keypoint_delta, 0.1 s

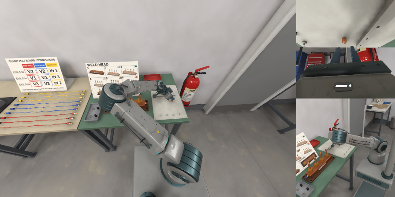R 203 626 547, 63 75 18, -28 0 96, 30. Base. Head -2 50. Camera 678, 0 76 65, 100 0 0

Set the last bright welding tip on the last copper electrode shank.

R511494493486511519472511513 B500500500 E501500
